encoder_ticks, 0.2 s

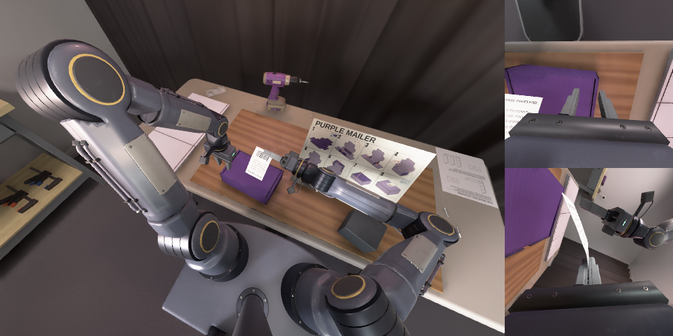R joints 37 91 65 111 24 6 -70, 431 134 216, 14 99 1, -50 7 87, 0. L joints 10 15 -1 124 -30 42 5, 351 285 159, 0 0 -100, 12 99 0, 36. Torso joints 502. Base. Camera 36 27 761, 48 21 -85, 39 -92 0
2472,3087,2782,3309,2327,2117,1247,0,2165,2216,2041,3453,1710,2521,2102,36,502,0,0,2048

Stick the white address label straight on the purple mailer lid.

2415,3173,2785,3275,2298,2065,1224,0,2165,2216,2042,3452,1710,2523,2100,36,502,0,0,2048
